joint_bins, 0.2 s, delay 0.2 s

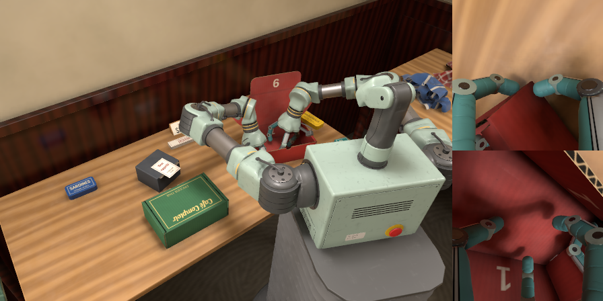R joints 93 11 -109 80 -96 69 124, 532 35 809, -2 26 -96, -19 95 26, 73, tips 0 -44 146, 39 22 147, -39 23 146. L joints 90 31 -110 88 -89 89 106, 447 139 789, -39 -19 -90, 5 97 -22, 20, tips 0 17 130, 16 -11 131, -13 -11 131. Torso joints 287. Base. Camera -541 458 1796, 73 -14 -67, -18 -98 0

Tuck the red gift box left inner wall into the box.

128 128 128 127 128 128 127 136 128 128 128 128 128 128 128 128 128 125 124 126 118 133 136 118 5 128 128 128 128 129 127 127 127 128 128 128 128 128
